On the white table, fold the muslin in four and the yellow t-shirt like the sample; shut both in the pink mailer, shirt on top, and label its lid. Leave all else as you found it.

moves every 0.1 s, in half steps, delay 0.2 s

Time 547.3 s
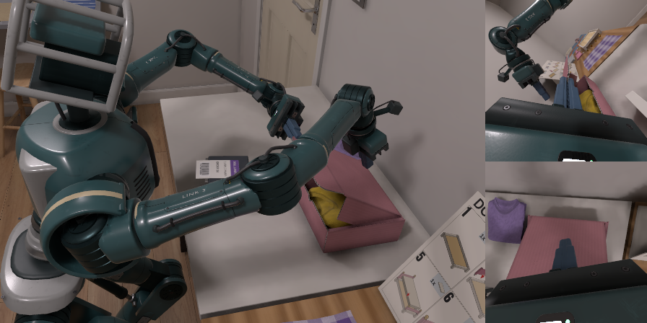C537 R582665466534591521552501415000e518622395 L541660482523500403461592491002e462637560

R512520510
R514522511
R512522510
R513520508
R511522508
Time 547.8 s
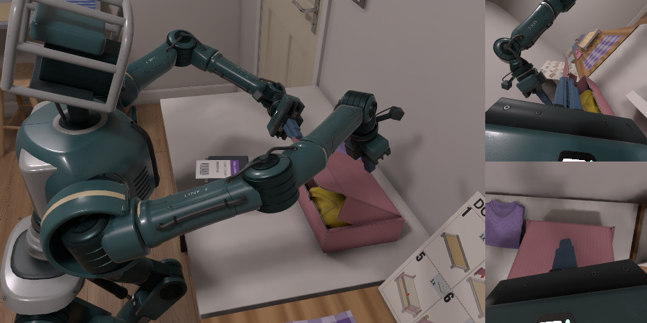C537 R586671469535591521551500414000e518626400 L541660482523500403461592491002e462637560

R511520506
R506512503
R502504502
hold
hold
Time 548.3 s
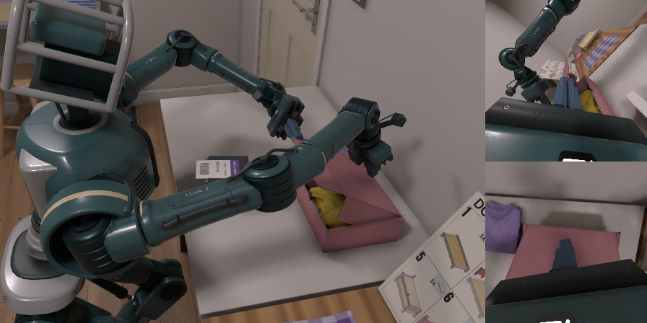C537 R589676471535591521551500414000e518630405 L541660482523500403461592491002e462637560

hold
R498504500
R496510497
R494512497
R494512499
R494512499
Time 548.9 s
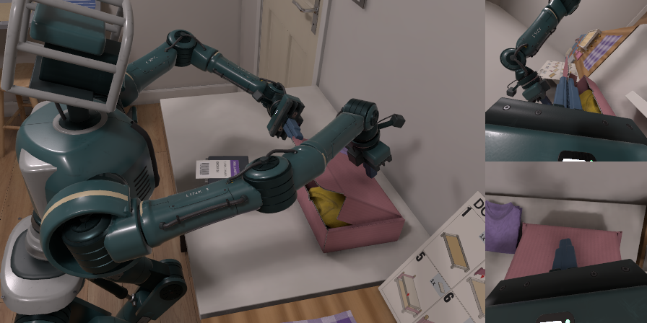C537 R588677471535591521551500414000e518630404 L541660482523500403461592491002e462637560

R494512499
R496508497
R496508499
hold
hold
